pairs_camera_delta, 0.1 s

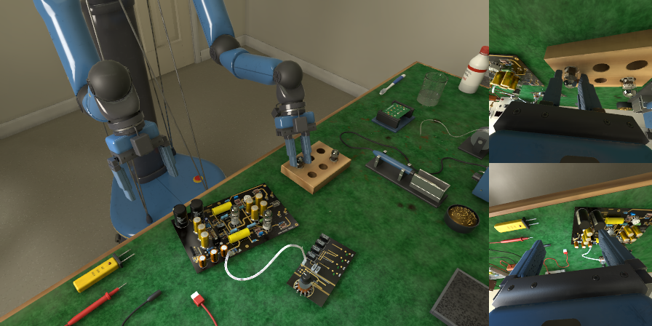R -199 40 757, 24 87 43, 74 -45 50, 94. L 149 -7 942, 16 98 14, 96 -19 20, 30. Camera 678, 0 -74 -67

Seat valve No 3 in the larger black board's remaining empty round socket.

R: position x=+0 y=+0 z=+0 | L: position x=-1 y=+0 z=+0 rotation rx=+0.0 ry=+6.3 rz=+5.7
